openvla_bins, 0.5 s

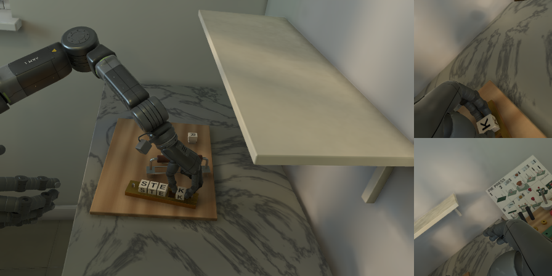R -256 42 484, 46 -12 88, 83 41 -38, 96, tips 15 -12 123, 21 106 124, 4 106 125, -13 107 122, -28 104 102. L -66 138 916, -15 85 51, -98 -21 6, 17, tips 15 -30 124, 24 -63 125, 6 -62 125, -10 -42 56, -22 -42 51. Base. Camera 691, 13 -81 -57

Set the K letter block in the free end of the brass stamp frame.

128 128 128 128 128 128 255 128 128 128 128 128 128 128 128 128 128 128 128 128 128 128 127 129 129 128 127 129 61 126 146 133 129 119 130 129 118 132 128 128 128 128 128 128 128 128 128
